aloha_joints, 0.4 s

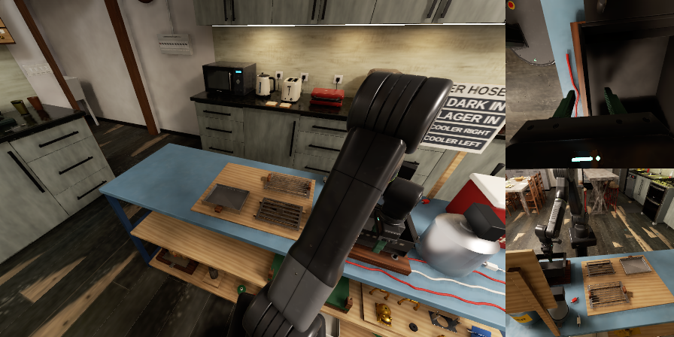R joints 31 36 96 0 48 65, 408 -290 919, 0 0 -100, 99 -11 0, 55. Torso joints 459. Base. Camera -84 20 1517, 79 20 -58, 25 -97 0
[0.549, 0.621, 1.673, -0.004, 0.845, 1.138, 0.50, 0.459, 0.000, 0.000, 0.000]

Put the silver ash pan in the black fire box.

[0.543, 0.504, 1.617, -0.003, 1.019, 1.135, 0.50, 0.459, 0.000, 0.000, 0.000]
